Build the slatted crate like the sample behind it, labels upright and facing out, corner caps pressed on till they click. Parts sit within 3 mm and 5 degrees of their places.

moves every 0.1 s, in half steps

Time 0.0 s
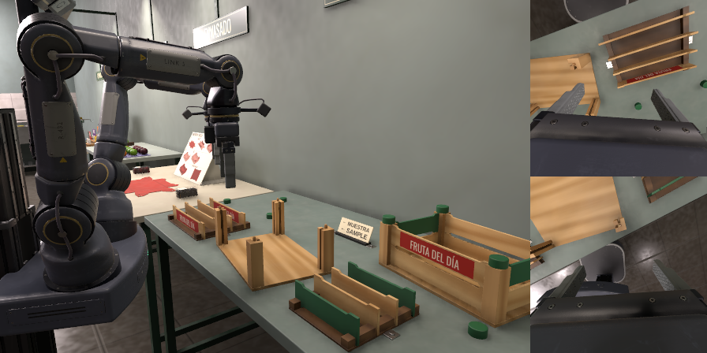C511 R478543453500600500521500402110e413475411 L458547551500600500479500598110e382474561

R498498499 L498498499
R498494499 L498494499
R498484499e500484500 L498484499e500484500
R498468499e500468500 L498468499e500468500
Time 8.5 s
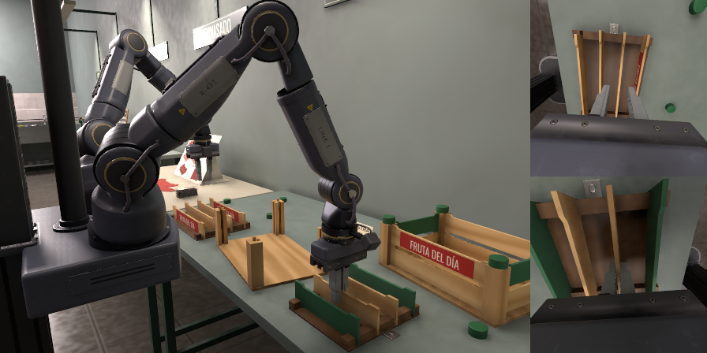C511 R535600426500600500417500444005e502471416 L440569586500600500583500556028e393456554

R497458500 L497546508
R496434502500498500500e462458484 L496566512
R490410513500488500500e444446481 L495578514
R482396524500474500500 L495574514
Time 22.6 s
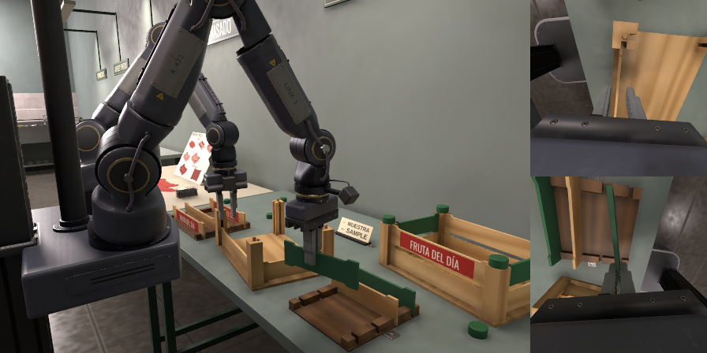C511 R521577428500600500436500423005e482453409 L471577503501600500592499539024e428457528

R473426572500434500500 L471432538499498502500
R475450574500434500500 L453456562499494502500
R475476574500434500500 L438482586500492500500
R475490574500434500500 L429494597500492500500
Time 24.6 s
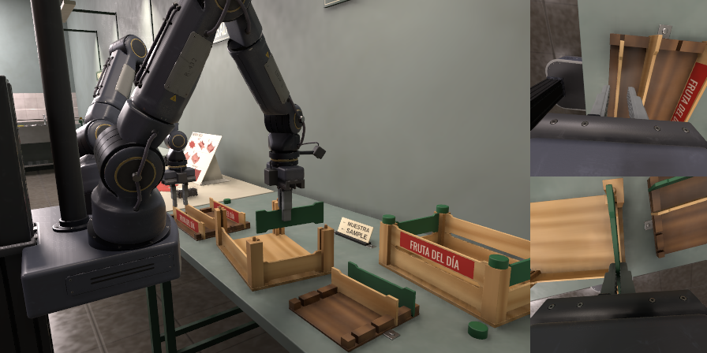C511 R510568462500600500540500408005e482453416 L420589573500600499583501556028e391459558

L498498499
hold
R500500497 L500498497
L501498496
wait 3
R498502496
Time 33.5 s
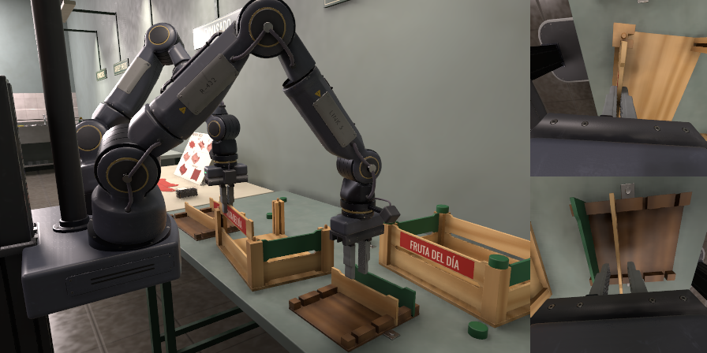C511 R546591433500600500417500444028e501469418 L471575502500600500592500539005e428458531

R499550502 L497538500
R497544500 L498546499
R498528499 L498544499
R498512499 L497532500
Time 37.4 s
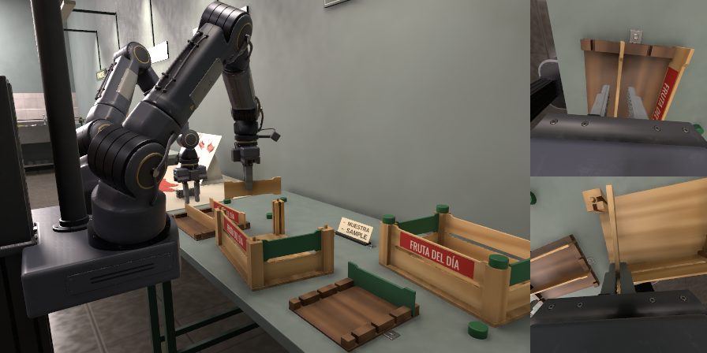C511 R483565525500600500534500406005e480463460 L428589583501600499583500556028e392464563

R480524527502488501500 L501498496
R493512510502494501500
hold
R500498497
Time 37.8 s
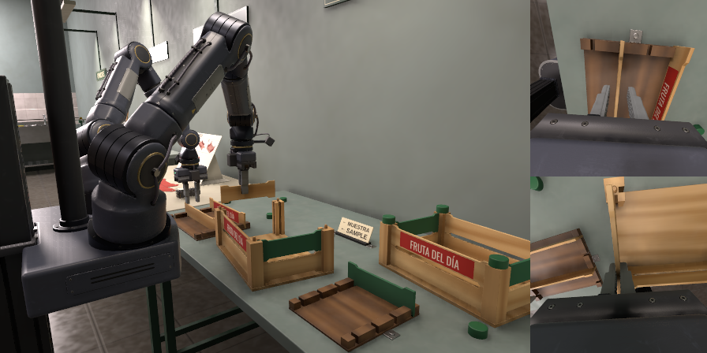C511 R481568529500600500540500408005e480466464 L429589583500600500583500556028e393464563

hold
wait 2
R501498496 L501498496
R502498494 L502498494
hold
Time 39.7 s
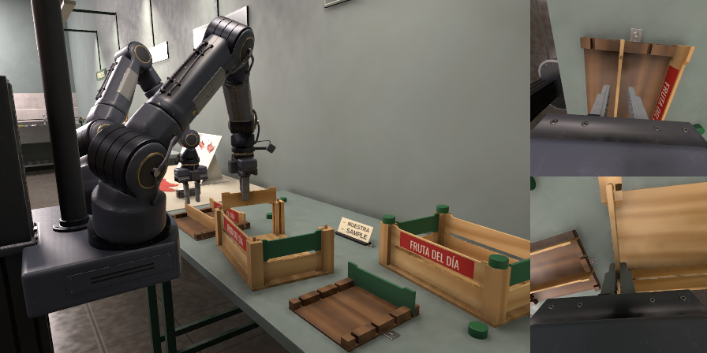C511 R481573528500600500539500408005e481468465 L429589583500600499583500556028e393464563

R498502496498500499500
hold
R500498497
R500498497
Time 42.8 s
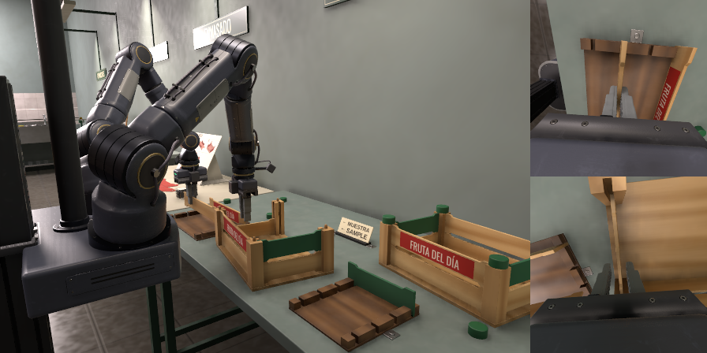C511 R481587528500600500540500408024e482474471 L429588583500600500583500556005e392463562

R504400491500504500500 L506396495
R512408481500508500500 L515402486
R532434461500516500500 L538426469498502499500
R551456439500526500500e515468436 L562450451498504499500
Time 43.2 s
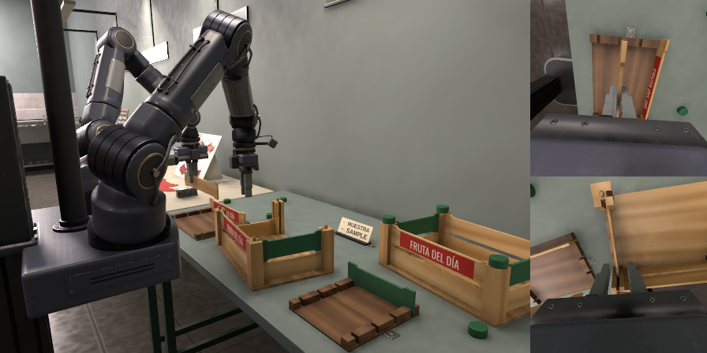C511 R484568525500600500534500406028e480464461 L432569580500600500583500556005e385454552

R570480417500536500500 L583476437500506500500
R581492406500542500500 L597490428500508500500
R583500400500544500500 L601498423500508500500
R583500400500544500500 L602498424501506498500
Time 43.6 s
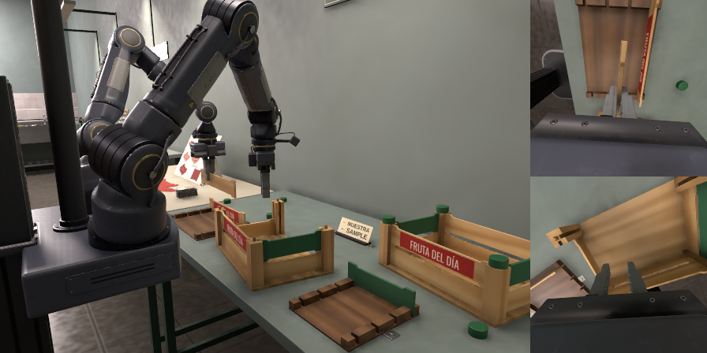C511 R500566507500600500507500400028e484459447 L451566567500600500586500552005e394455552

R583498397500544500500 L602498421501506498500
R579498402500544500500 L599498425500506500500
R583498400500544500500 L601498423498506499500
R582500401500544500500 L599498425498506499500
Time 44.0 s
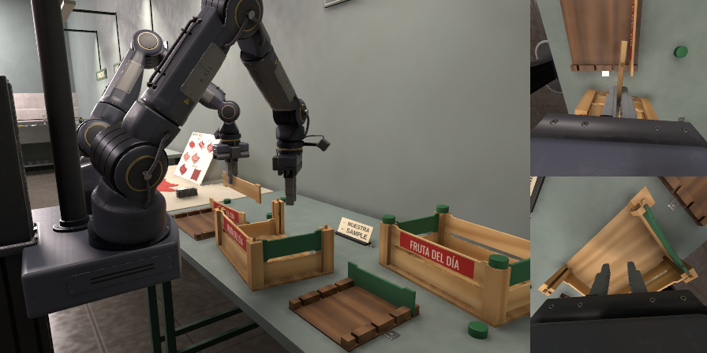C511 R515566489500600500479500402028e486457435 L469566553499600500587500549005e410458550

R582500401498544499500 L599498425500508497500
R582502401498544499500 L599500425501508498500
R582512401498544499500e523516462 L599500425500506500500
R582526401501542498500e532524467 L598498426500506500500
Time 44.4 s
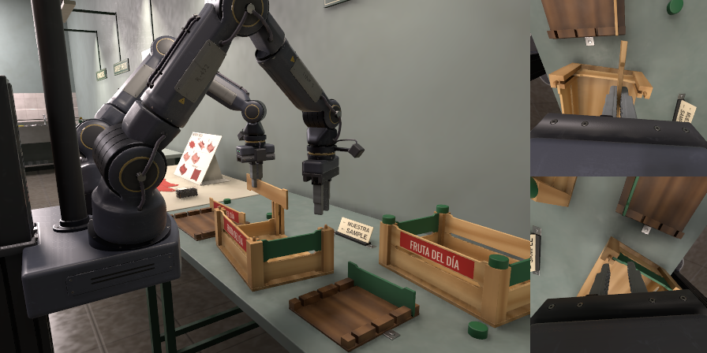C511 R532566469500600500450500413028e489458426 L490566538500600500590500544005e427465545

R582554401501544498500e546538479 L597498428498506499500
R579574405500542500500e558552489 L591498433500506497500
R572586411498540499500e562562491 L571502446500504497500
R561576426498534499500 L550504460501504498500
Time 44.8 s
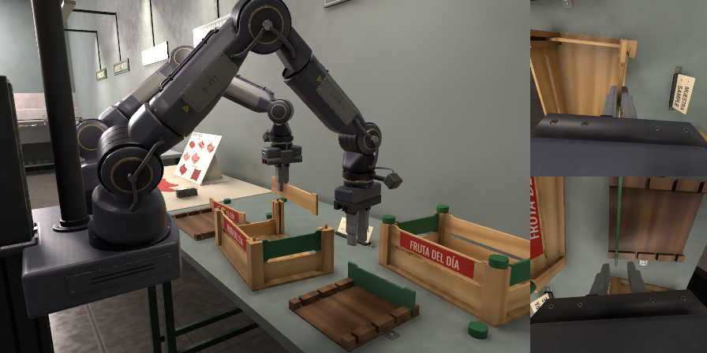C511 R551581447500600500424500435028e500468423 L512566523500600500592500540005e442473537

R536552452500522497500 L524512481
R518526476501510498500 L508516493
R505506494 L497510500498500499500
R501500498 L496502502
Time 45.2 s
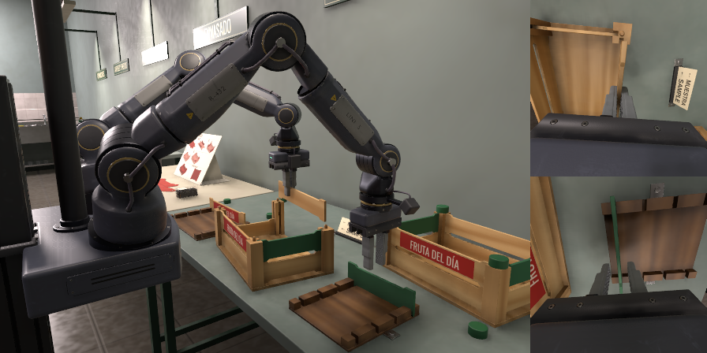C511 R557589440500600500417500444028e505474421 L515569520500600500592500539005e445476535

R499498502498500499500
R497498500
hold
hold
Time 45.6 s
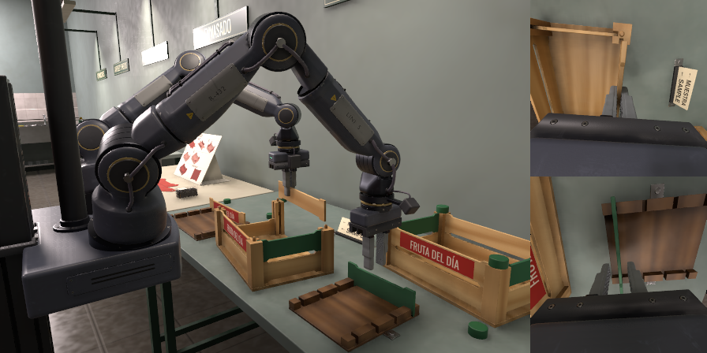C511 R557589440500600500417500444028e505474422 L515569520500600500592500539005e445476535

hold
R496496502 L496500502
R495496504 L495500504
hold
R498498503
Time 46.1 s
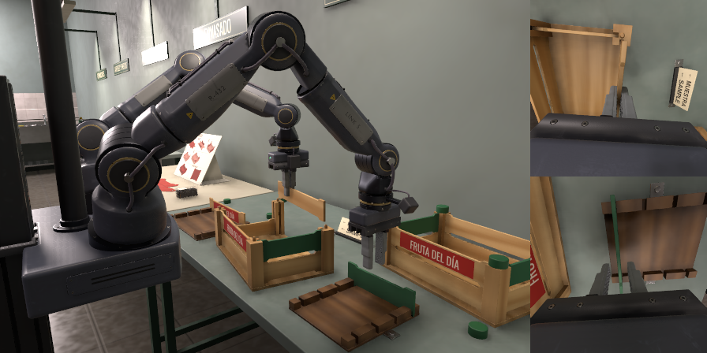C511 R557588441500600500417500444028e505473422 L515569521500600500592500539005e445476535

hold
hold
L497500500
L496504499
L494508501
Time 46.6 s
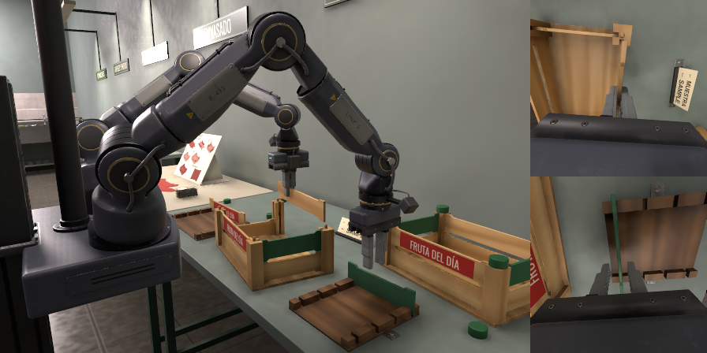C511 R557588441500600500417500444028e505474422 L515569520500600500592500539005e445476535

L494510501
L497510500
L497512500
L497512500
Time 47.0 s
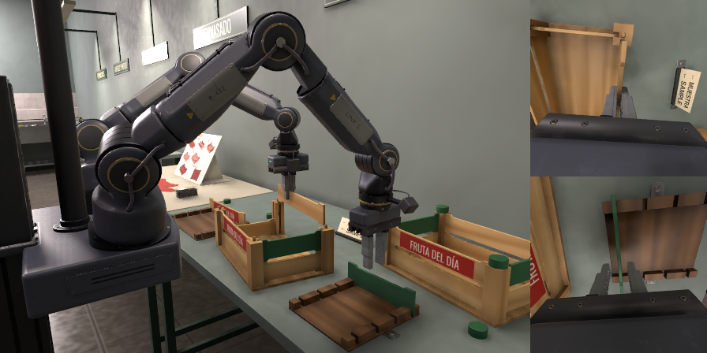C511 R557588441500600500417500444028e505474422 L515572520500600500592500539005e446477535

L497510500
L497510500
L497508500
hold
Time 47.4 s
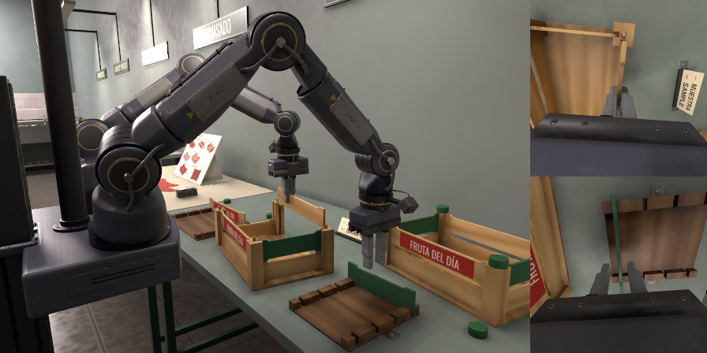C511 R557588441500600500417500444028e505474422 L515574520500600500592500539005e447478535

hold
hold
R496506499 L497502500
R496518499 L497508500
R496540499502502501500 L496524502
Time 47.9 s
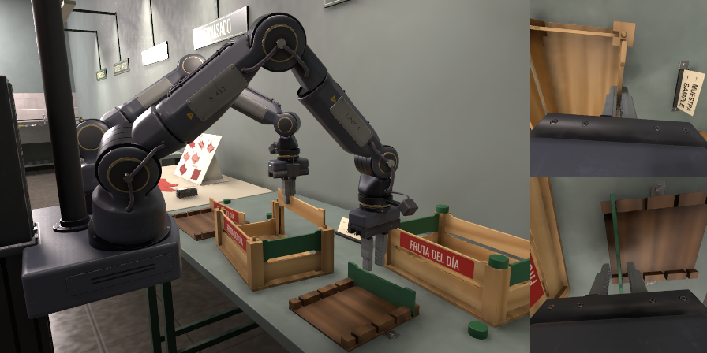C511 R557590441501600500417500444028e505474422 L515575520500600500592500539005e447479535

R497554500 L496540502
R498548499 L497554500
R497530500 L497560500500500500500
R497512500 L497564500
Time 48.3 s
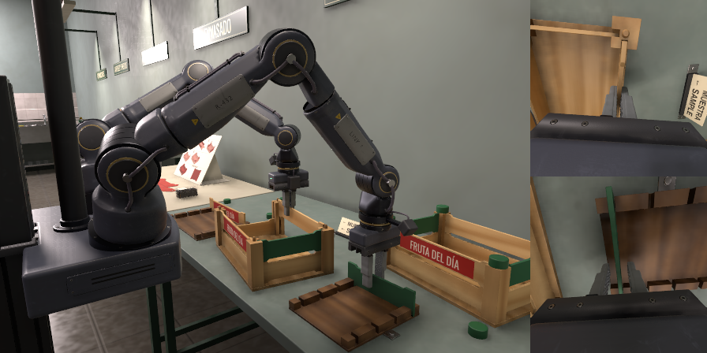C511 R557599441500600500417500444028e509480423 L515584520500600500592500539005e450484535

R497502500 L497562500
L497556500
L497548500
L498530499
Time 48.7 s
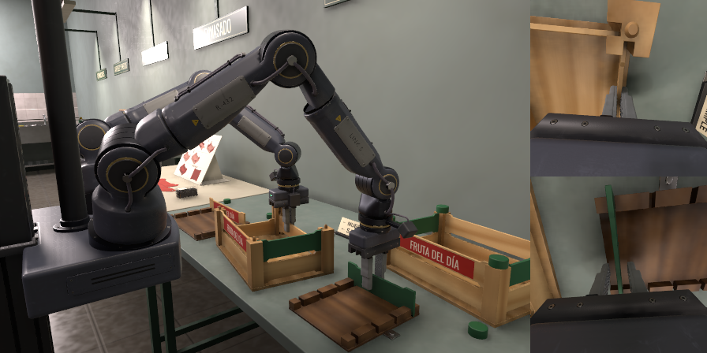C511 R557600441500600500417500444028e509481423 L515598521500600500592500539005e454491535

R497498500500500500472 L497516500500500500519
hold
hold
hold
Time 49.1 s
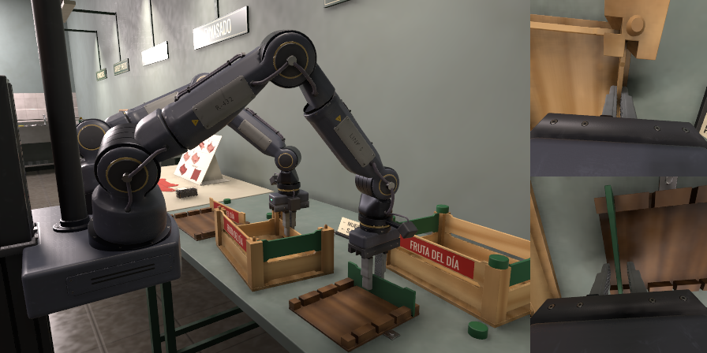C511 R557600441500600501417500444020e509481423 L515600520500600500592500540006e455492535

hold
hold
hold
hold
R497492500 L497492500
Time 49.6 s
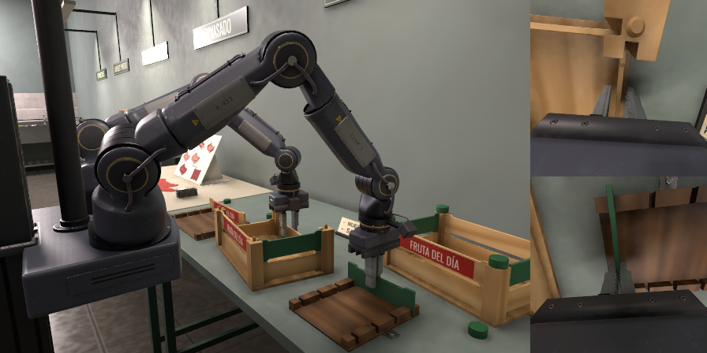C511 R557600441500600501417500444005e509481423 L515600521500600500592500539024e455492535

R497480500 L497482500
R497456500 L498458499
R497430500 L498432499
R497410500 L497410500
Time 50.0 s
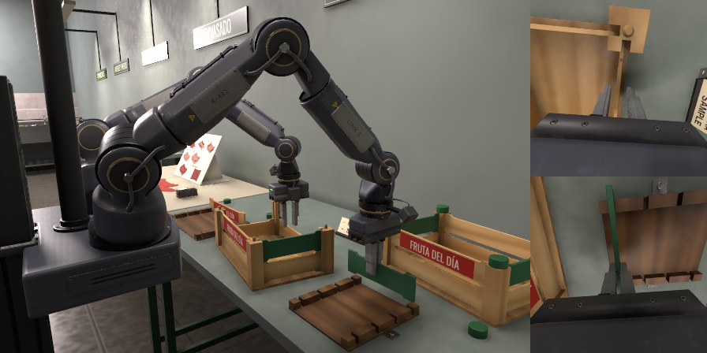C511 R557593441500600501417500444005e506476422 L515592520500600500592500540024e452487535

R498398503 L496398502500500500504
R492394507500496500500 L492400507
R485396516500492500500 L485410514
R467412538500484500500 L468432536500498500500
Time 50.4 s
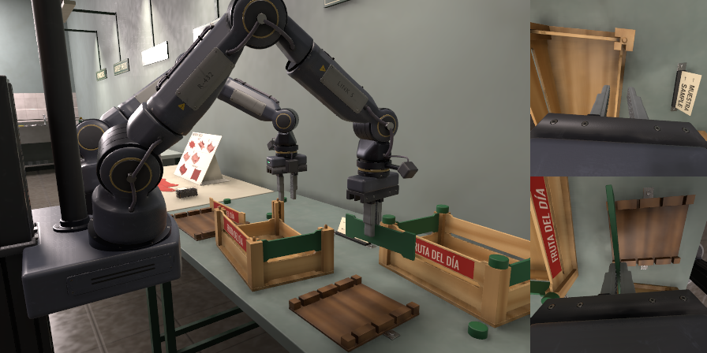C511 R555569443500600501419501441005e497464420 L513570522500600500592500540028e445477536

R447434560499474502500 L449458561500494500500
R430460583497464500500e467472510 L430480583500494500500
R420482593500458500500 L423492592500494500500
R413496599500456500500 L417500597500492500500
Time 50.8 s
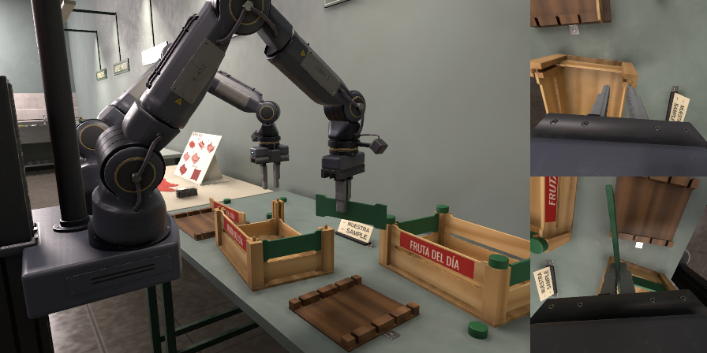C511 R541562460500600500437500422005e490458421 L499567539500600500590499544028e433469544

R413498599500456500500 L417500597500492500500
R415498596500456500500 L418498596500494500500
R414498598502454501500 L417498597499494502500
R415498599502456501500 L418500596499494502500
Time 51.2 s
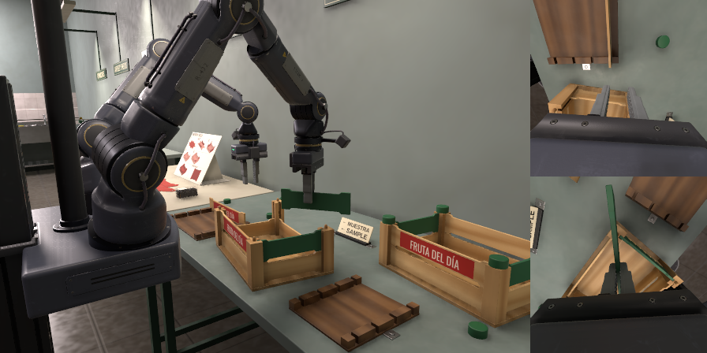C511 R523562480500600500465500406005e486456428 L482567559500600500588500548028e419464552

R415500599500456500500 L419502594500492500500
R417500597500456500500 L421512595502492501500
R414498598500456500500 L417528597502494501500
R416498595502458501500 L419554594500494500500
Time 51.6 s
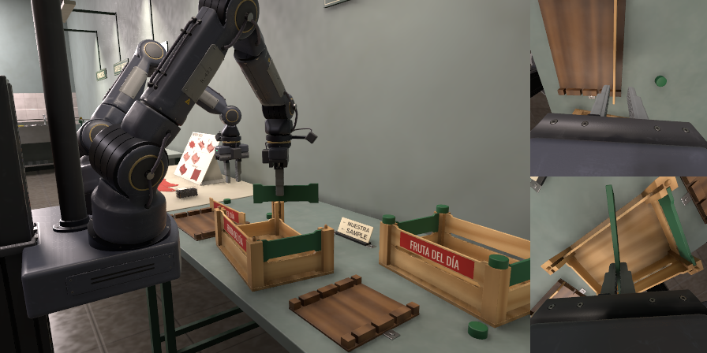C511 R508562498500600500492499400005e484457440 L468570577500600500586500552028e407464559

R417498593502456501500e497516558 L421574591500492500500
R416498595502456501500e495522564 L429582584500494500500
R420502593500458500500e489524567 L441574571501496498500
R426514585501460498500 L459552547503496500500
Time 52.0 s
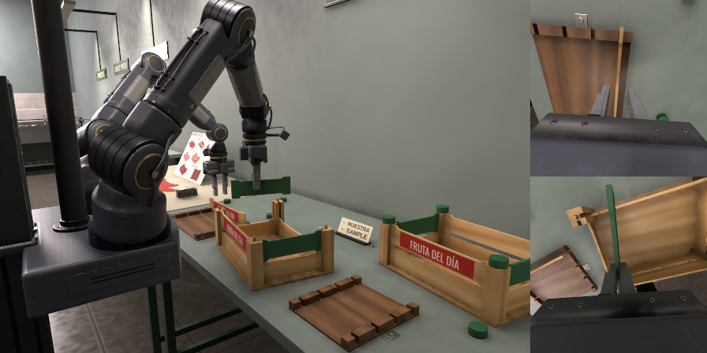C511 R491562517499600499523500403005e482460453 L453585594500600499583500555028e403472568

R437526570503466500500 L478528523
R458528546502478501500
R479524522502488501500 L498500499500500500500
R492512507
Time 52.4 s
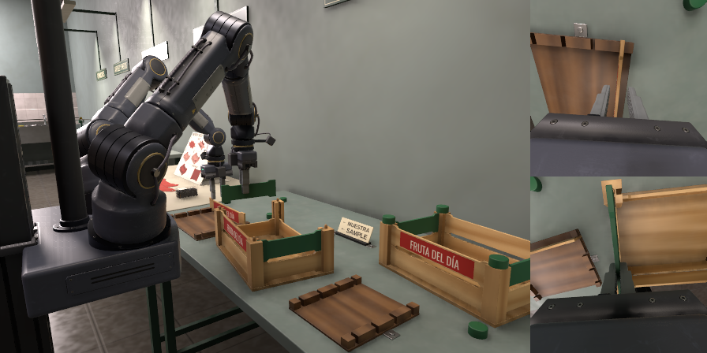C511 R481568529499600500540500408005e480466463 L450589597500600500583500556028e403474570

hold
hold
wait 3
R502500494 L501498496
hold
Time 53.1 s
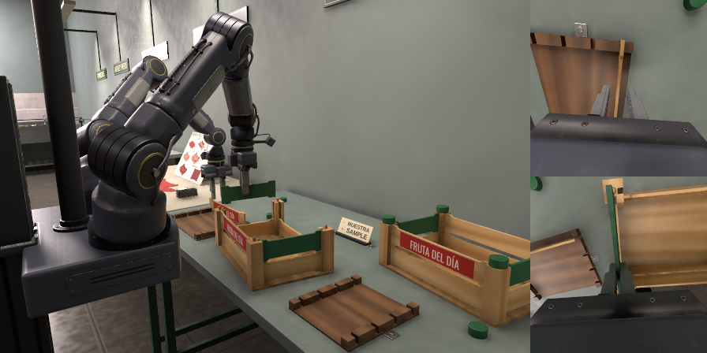C511 R481569529499600500540500408005e480466463 L450589597500600500583500556028e403474570

L501498496
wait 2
R500500497
R500506497
R500510497498500499500
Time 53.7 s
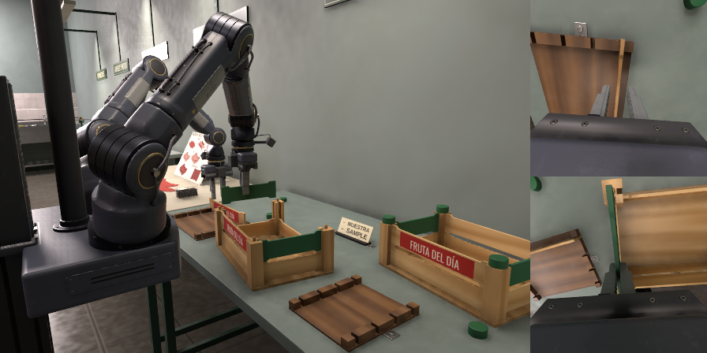C511 R481569528499600500540501408005e481466463 L450589597500600500583500556028e403474570

R499510494
R498510496
R500510497
R500510497
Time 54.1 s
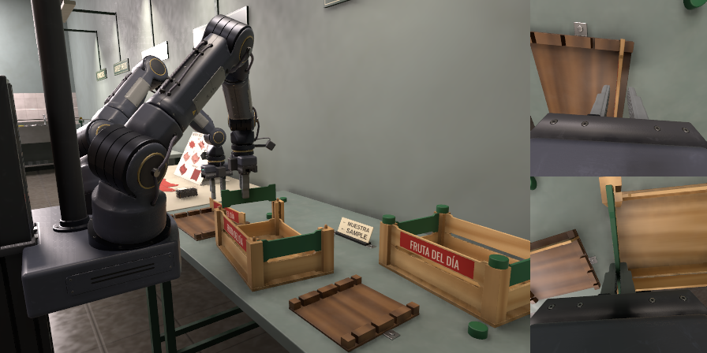C511 R481572528500600499540499408005e481467465 L450589597500600500583500556028e403474570

R500510497
R500512497
R500510497
hold
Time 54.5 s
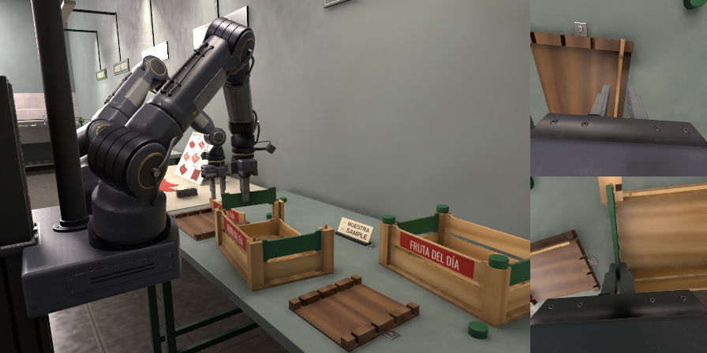C511 R482574528500600499540500408005e481468466 L450589597500600500583500556028e403474570

hold
hold
R500502497 L498506499
R500508497 L498516499
R500524497 L497536500
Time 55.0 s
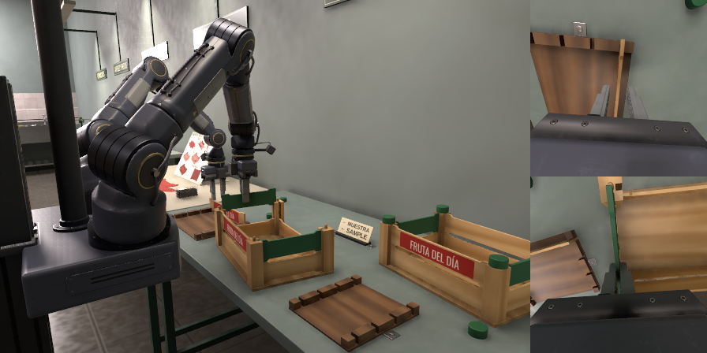C511 R481575528500600500540500408005e481469466 L450591597500600500583500556028e404475570

R500538497 L498550499
R500548497 L498546496
R500544497 L500528497
R498532496 L498510499
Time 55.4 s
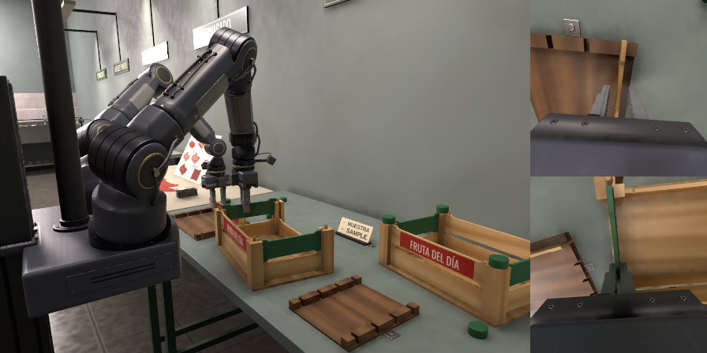C511 R482584528500600499540499408005e482473470 L450600597500600500583500556028e406480573

R498518496500500500519 L498502499502500501472
L500498497
hold
hold
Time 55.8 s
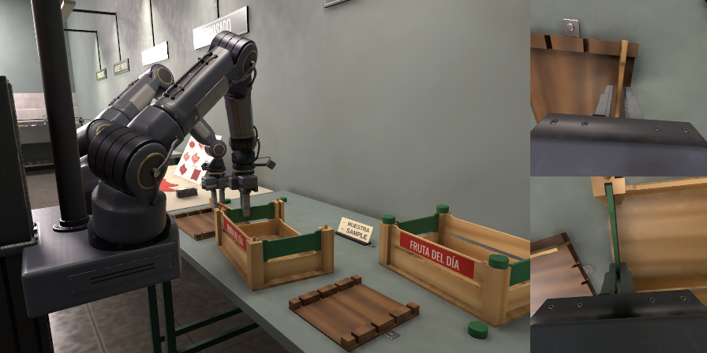C511 R481586528500600499540499408007e482474471 L450600597500600500583500556011e407480573

hold
hold
hold
hold
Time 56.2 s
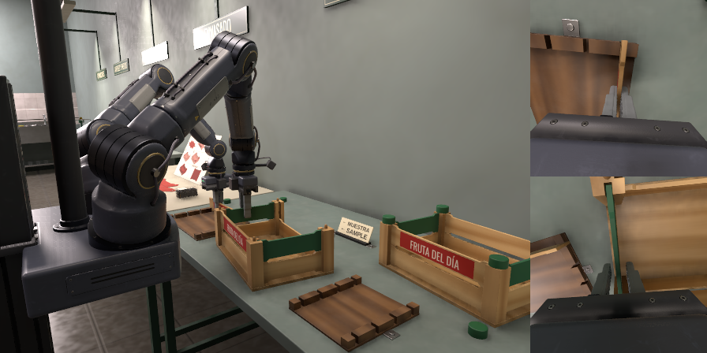C511 R481586528500600499540499408024e482474471 L450600597500600500583500556005e407480573

R500492497 L500490497
R500480497 L500480497
R500456497 L500456497
R498436499 L500432497
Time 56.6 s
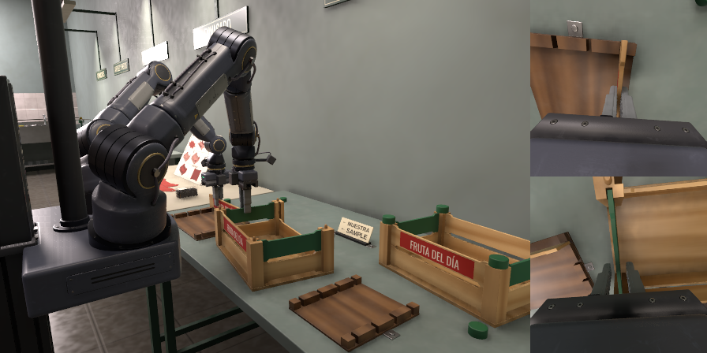C511 R482581528500600499540499408024e482472469 L450595598500600501583500556005e406478572

R498426499e498470469 L500408497
R500432497 L500398497
R501456496 L500396497
R500478497 L501398498
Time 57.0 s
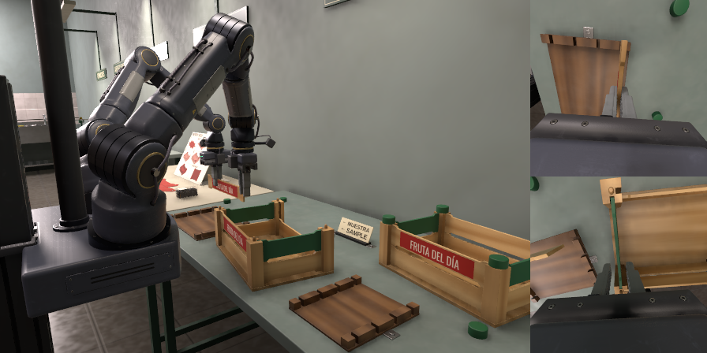C511 R481569528500600499540499408024e481466464 L450574597500600501583500556005e399467565

R498492499 L500414497
L498438499
L500464497
L500484497
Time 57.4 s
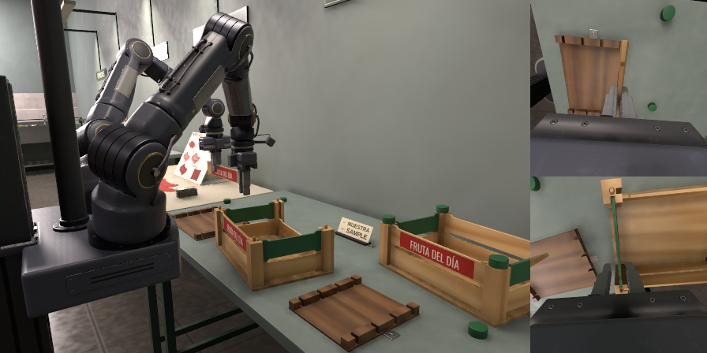C511 R481569528500600499540499408024e480466464 L450563597500600500583500556005e395462561

hold
hold
B500501500
B504506496
R500498497 B512517489
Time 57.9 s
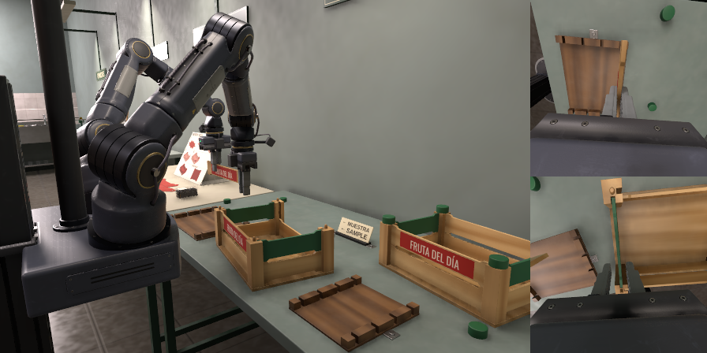C511 R481569529500600499540499408024e480466464 L450563598500600501583500556005e395462562

B521529481
R500502503500500500500 B528541475
B533547471
L497498501498500499500 B536550469
